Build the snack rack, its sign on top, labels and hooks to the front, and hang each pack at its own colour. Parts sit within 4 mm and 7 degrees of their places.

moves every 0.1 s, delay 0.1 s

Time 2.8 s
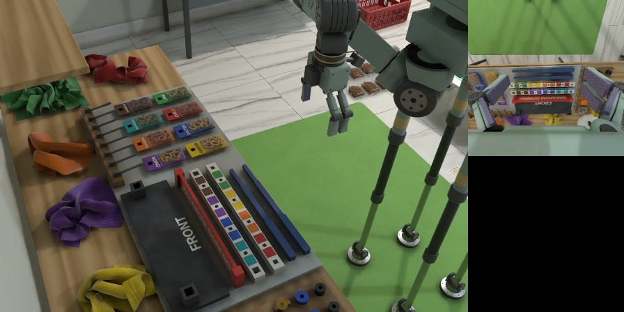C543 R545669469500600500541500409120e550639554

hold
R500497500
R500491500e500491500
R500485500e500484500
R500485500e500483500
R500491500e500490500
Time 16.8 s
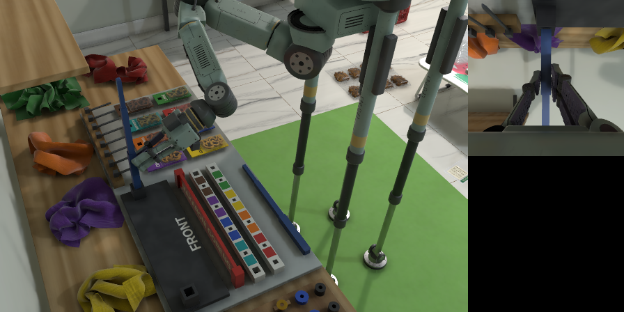C543 R439705474419543461543500410017e467654582

R500501500
hold
hold
hold
R500503500
R500508500
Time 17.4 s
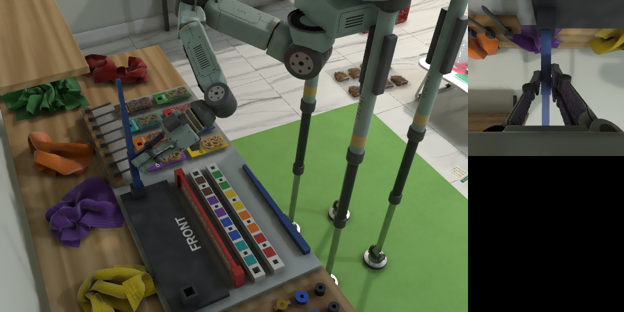C543 R439706474419543461544500410017e467654582

R500512500
R500515500
R500512500
R500508500500500500513
hold
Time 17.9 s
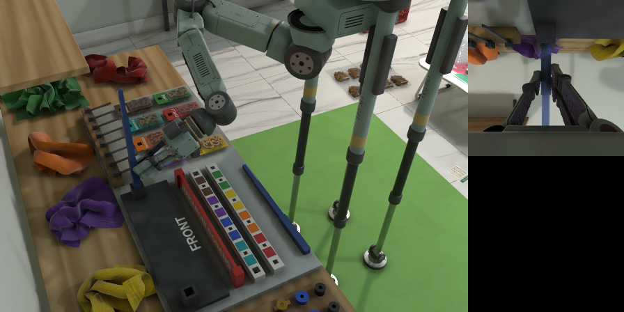C543 R439712473419543461544500410017e466658581

R500501500
hold
hold
hold
hold
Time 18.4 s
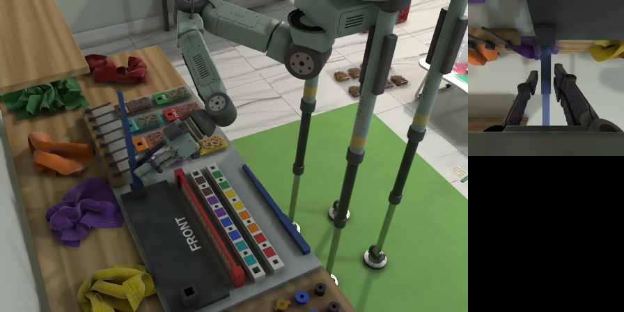C543 R439713473419543461544500410031e466659581

hold
hold
hold
R503498502
R507496504
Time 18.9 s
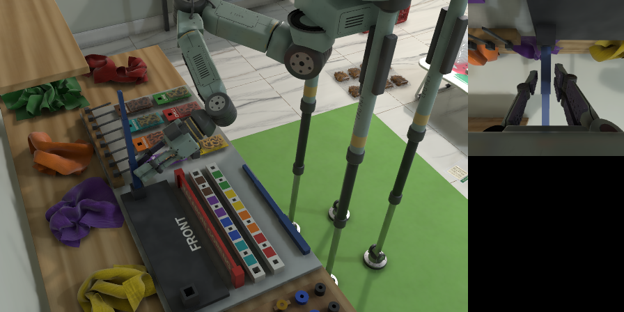C543 R439713474419543461544500410031e466659581

R514493505
R519492505499502498500
R519493497498505493500
R517496488496508489500
R518500479494512484500
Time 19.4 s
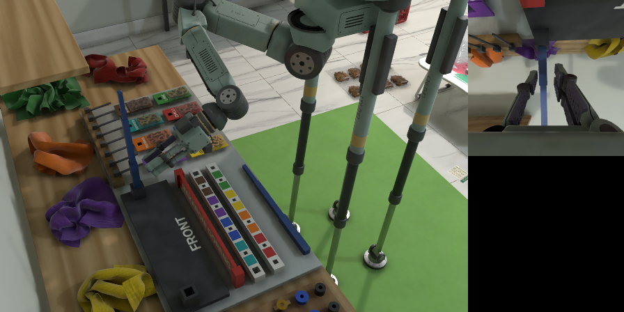C543 R447709474420548464539495408031e466657580

R519503474494514481500
R524504474493515480500e489519454
R530505476493516479500e490521458
R536506481493515479500e496509461
R541506484493515479500e501488467
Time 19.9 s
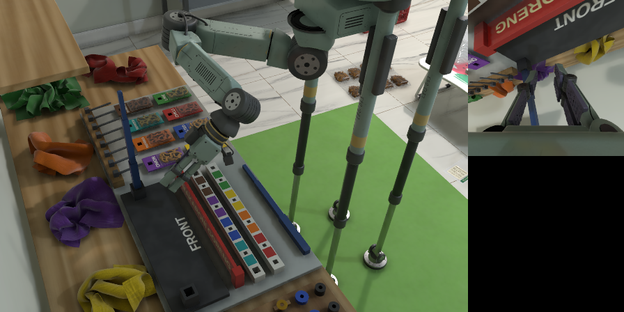C543 R461711461434571476507474404031e460665558

R546506487493515480500e503484470
R549505489493515479500e503489475
R550506490493515479500e503495477
R549507490493515479500e501506479
R548506490493515479500
